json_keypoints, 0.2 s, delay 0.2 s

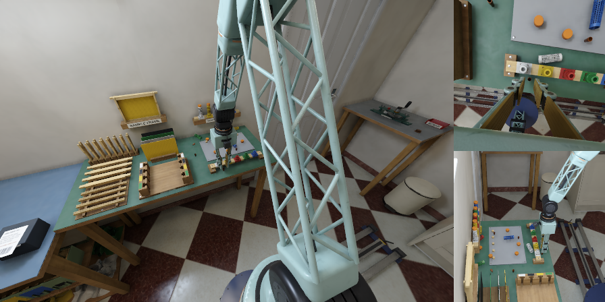R 653 -37 57, 0 0 -100, 0 -100 0, 27. Camera 58 179 710, 70 -28 -66, -37 -93 0
{"arm": {"points": [652.8, -37.1, 176.5, 653.1, -12.9, 56.6, 653.2, -60.4, 56.5]}}

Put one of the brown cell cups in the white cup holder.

{"arm": {"points": [653.3, -36.1, 172.2, 653.1, -12.5, 52.2, 653.2, -60.0, 52.2]}}
